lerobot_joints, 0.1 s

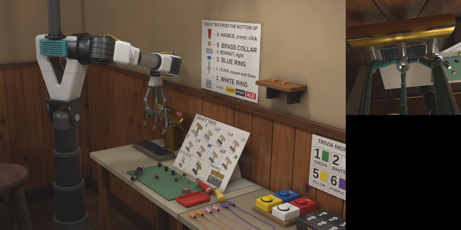R joints 73 27 -83 82 75 -88 -147, 652 -118 240, -1 0 -100, -93 -37 1, 33, tips 0 -23 199, 20 10 199, -20 12 199. Torso joints 528. Base. Camera -1596 -1310 882, 87 42 -25, 43 -90 0
{"j1.pos": 73.2, "j2.pos": 26.8, "j3.pos": -82.7, "j4.pos": 81.8, "j5.pos": 75.3, "j6.pos": -87.7, "j7.pos": -147.3, "grip.pos": 19, "thumb_x.pos": 0.0, "thumb_y.pos": -22.8, "thumb_z.pos": 198.9, "index_x.pos": 19.5, "index_y.pos": 10.3, "index_z.pos": 198.8, "middle_x.pos": -20.0, "middle_y.pos": 12.0, "middle_z.pos": 199.3, "t1.pos": 527.7, "forward.pos": 0.0, "left.pos": 0.0, "turn_left.pos": 0.0}

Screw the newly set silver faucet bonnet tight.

{"j1.pos": 72.1, "j2.pos": 26.6, "j3.pos": -81.1, "j4.pos": 81.8, "j5.pos": 74.1, "j6.pos": -88.6, "j7.pos": -118.7, "grip.pos": 10, "thumb_x.pos": 0.0, "thumb_y.pos": -13.8, "thumb_z.pos": 196.5, "index_x.pos": 8.7, "index_y.pos": 5.7, "index_z.pos": 196.0, "middle_x.pos": -7.9, "middle_y.pos": 3.2, "middle_z.pos": 195.2, "t1.pos": 527.9, "forward.pos": 0.0, "left.pos": 0.1, "turn_left.pos": 0.0}
